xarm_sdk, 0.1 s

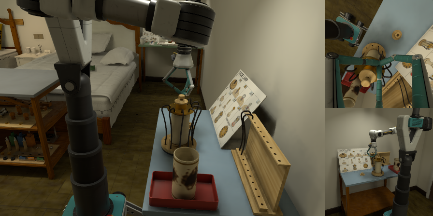R 416 118 208, -1 -2 -100, 100 1 -1, 0, tips 0 -6 163, 4 4 165, -5 4 165. Base. Camera 338 -847 601, 0 91 -42, 100 2 2
arm.set_servo_cartesian([415.6, 118.2, 208.2, -179.5, 1.3, 90.5])
arm.set_gripper_position(0)
arm.move_thumb(0.0, -6.4, 163.4)
arm.move_index(3.7, 4.1, 165.4)
arm.move_middle(-4.6, 4.3, 165.2)
base.move(0.0, 0.0, 0.0)

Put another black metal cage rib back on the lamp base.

arm.set_servo_cartesian([415.2, 117.2, 202.4, -179.4, 1.3, 90.4])
arm.set_gripper_position(112)
arm.move_thumb(0.0, 12.8, 150.2)
arm.move_index(-18.7, -10.6, 146.6)
arm.move_middle(17.6, -10.2, 147.1)
